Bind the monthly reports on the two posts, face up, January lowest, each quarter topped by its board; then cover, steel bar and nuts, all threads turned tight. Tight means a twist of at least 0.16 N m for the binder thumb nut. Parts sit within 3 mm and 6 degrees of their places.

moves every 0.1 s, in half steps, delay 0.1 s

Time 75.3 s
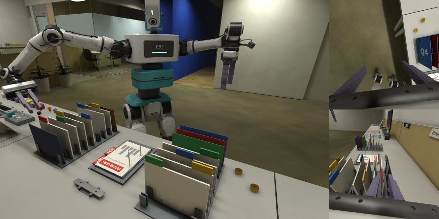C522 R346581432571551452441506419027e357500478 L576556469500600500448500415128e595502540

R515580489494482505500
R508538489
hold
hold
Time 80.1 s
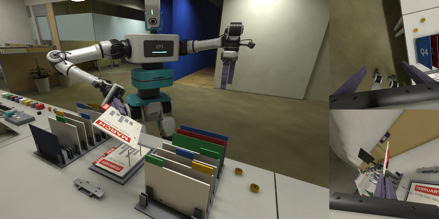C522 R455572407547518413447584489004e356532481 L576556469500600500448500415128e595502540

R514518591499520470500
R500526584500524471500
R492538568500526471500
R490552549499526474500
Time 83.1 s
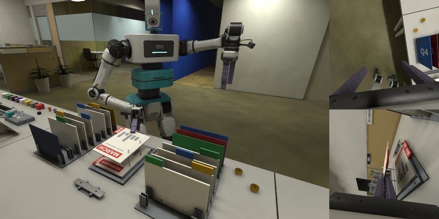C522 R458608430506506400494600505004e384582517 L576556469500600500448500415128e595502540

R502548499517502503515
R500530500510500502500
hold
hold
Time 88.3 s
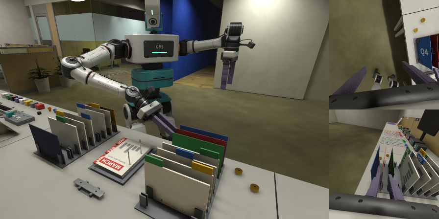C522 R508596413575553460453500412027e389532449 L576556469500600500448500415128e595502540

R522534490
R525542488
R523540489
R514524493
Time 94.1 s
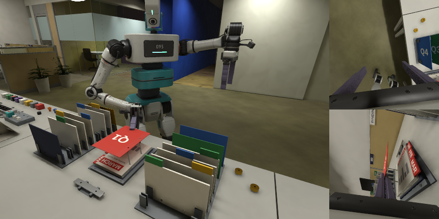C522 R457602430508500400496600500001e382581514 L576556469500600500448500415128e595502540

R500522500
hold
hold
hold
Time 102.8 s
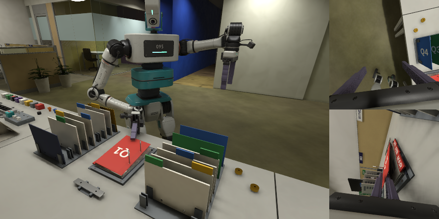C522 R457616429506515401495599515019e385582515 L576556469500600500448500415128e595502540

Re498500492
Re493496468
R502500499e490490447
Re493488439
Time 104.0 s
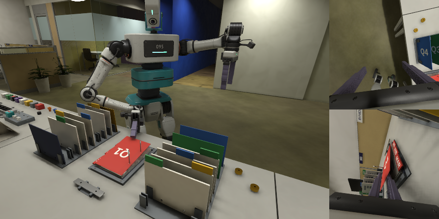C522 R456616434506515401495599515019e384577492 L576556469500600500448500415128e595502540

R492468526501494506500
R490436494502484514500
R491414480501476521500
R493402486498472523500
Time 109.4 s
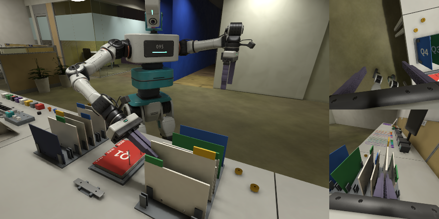C522 R491590366576551460453500412004e393541450 L576556469500600500448500415128e595502540

R496416495495508471500
R488422497497510466500
R482428500501512464500
R478438504503514465500
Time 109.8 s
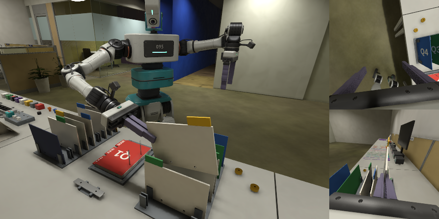C522 R489572365582532453448509415004e387541453 L576556469500600500448500415128e595502540

R477444509503516465500
R477454517504520467500
R480462527507520468500
R480470538508520470500
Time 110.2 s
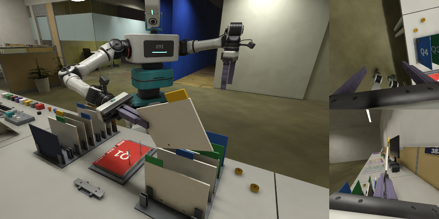C522 R484561368581513442441526423004e379544460 L576556469500600500448500415128e595502540

R480478547509522473500
R480484556512524474500
R481490562512524474500
R478496570512522474500
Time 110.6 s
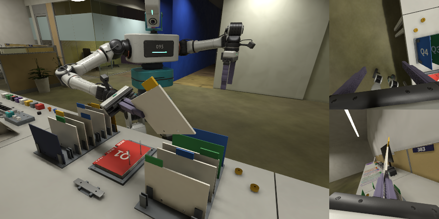C522 R479557379571503429436545438004e371545468 L576556469500600500448500415128e595502540

R473502575512522474500
R469506579514522473500
R466510583513522472500
R464516583511522472500
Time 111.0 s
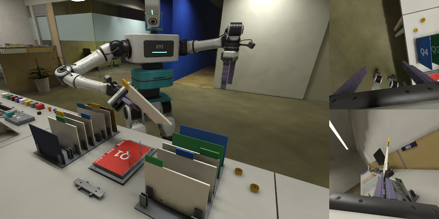C522 R473558396557500418436563456004e365546476 L576556469500600500448500415128e595502540

R461522585511522472500
R458524584510520471500
R458528584512520470500
R461536581512520470500
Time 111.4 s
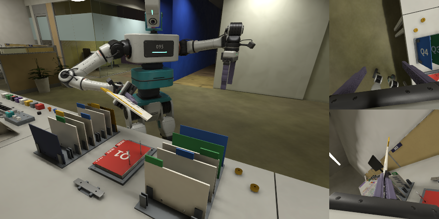C522 R463563414542497410446579472004e362552487 L576556469500600500448500415128e595502540

R464542573510522471500
R470552558507522472500
R479564545506522471500
R491572528506522471500
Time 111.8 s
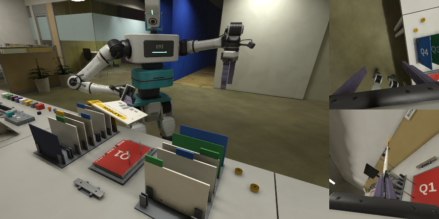C522 R456573429526497403461591487004e363563503 L576556469500600500448500415128e595502540

R502574513506520471500
R510574502508518470500
R513574494510514471500
R512570488509510473500
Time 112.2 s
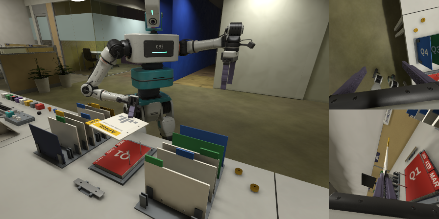C522 R456589431510499401482598497004e375576515 L576556469500600500448500415128e595502540

R509562487509504478500
R505538491
R499512498503500496500
hold
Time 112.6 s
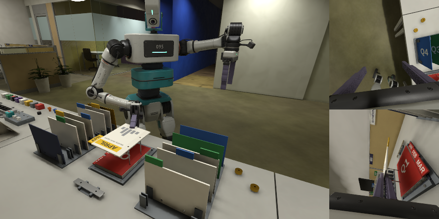C522 R457600429507503400495600503004e382581516 L576556469500600500448500415128e595502540

hold
hold
R503506501496500502500
R503514501
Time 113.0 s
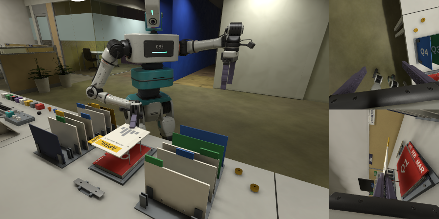C522 R457600429507503400496600503004e382581517 L576556469500600500448500415128e595502540

R501516502496500502500
R500512500
R500510500500500500500
R500508500
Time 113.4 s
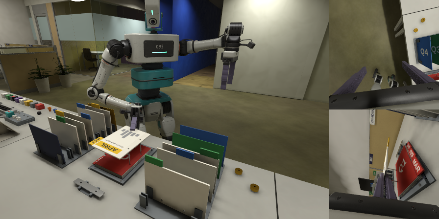C522 R457603429507502400495600501004e383582517 L576556469500600500448500415128e595502540

R500508500
R500508500
hold
hold
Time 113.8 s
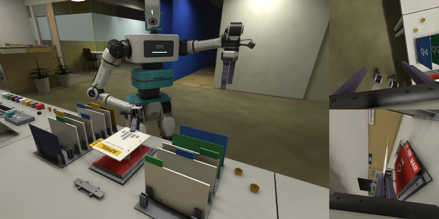C522 R457605429507502400495600502004e384582517 L576556469500600500448500415128e595502540

hold
R500520500504500500500
R502540499510500498500
R502548499512502497500
R499544498514502498515
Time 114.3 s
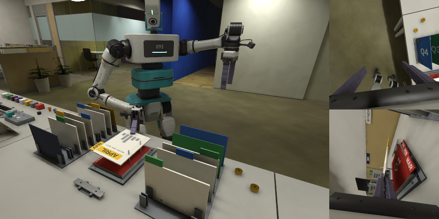C522 R458610429507506400496600506004e385582517 L576556469500600500448500415128e595502540

R500528500
hold
hold
hold
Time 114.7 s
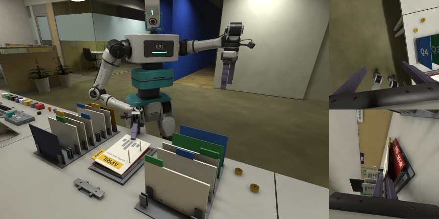C522 R458616429506513401497599512019e386583517 L576556469500600500448500415128e595502540

hold
Re497498488
Re490494465
Re488490446
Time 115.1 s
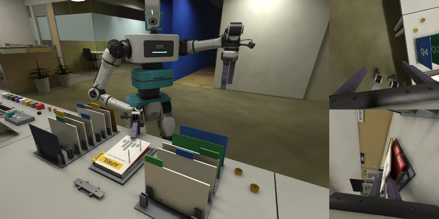C522 R458616429506512401497599512019e386583516 L576556469500600500448500415128e595502540

Re490488438
Re495488438
Re498488439
Re500486440
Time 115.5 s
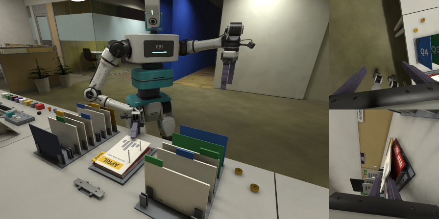C522 R458616429506512401497599512019e384580504 L576556469500600500448500415128e595502540

Re504484443
R497498512
R493496532e495496498
R493494545
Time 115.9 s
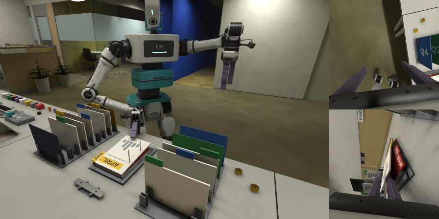C522 R457615431506512401497599512019e384578494 L576556469500600500448500415128e595502540

R494492547500500500508e493500508
R501472521496490506500e483486488
R515440484491480513500e469464464
R526416481489472519500
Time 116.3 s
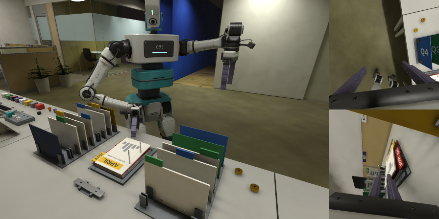C522 R457611438511511401493599510027e382576494 L576556469500600500448500415128e595502540

R530406503487470519500
R528410526486470518500
R523416540485468516500
R519432544485466514500
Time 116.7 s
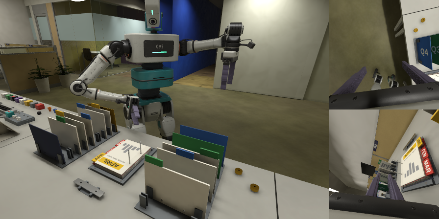C522 R463591440532505405478598498027e373566487 L576556469500600500448500415128e595502540

R517448541485466511500
R515462541485466510500
R512474548485466510500
R503480554485466510500
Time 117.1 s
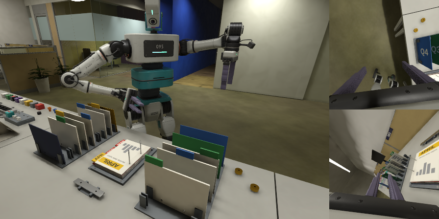C522 R466580449555499416472594481027e365554483 L576556469500600500448500415128e595502540

R494480556485466510500
R484476559487466510500
R474472561488466512500
R465466561489468514500
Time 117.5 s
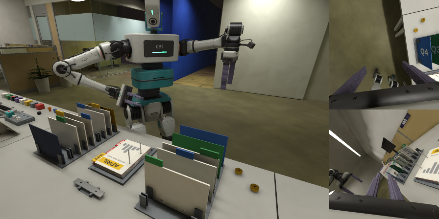C522 R464576462574497433472589465027e358539481 L576556469500600500448500415128e595502540

R457462558491468518500
R445466546490470520500
R431474533491472522500
R417484517490474525500e530358497
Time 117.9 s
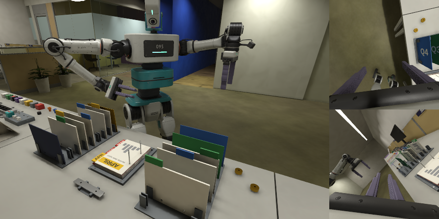C522 R453568473588505452469582452027e355510478 L576556469500600500448500415128e595502540

R403494506491476527500e539374503
R394504501489478528500
R392510501490482529500
R393512502488484530500
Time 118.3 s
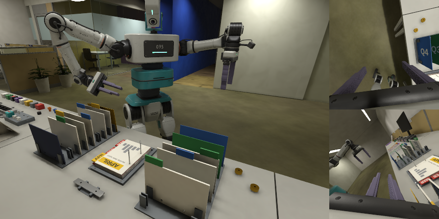C522 R432567475592521468463571440027e363483478 L576556469500600500448500415128e595502540

R393514507486486531500
R391516512486488531500
R391514517484488532500
R391514518481488531500
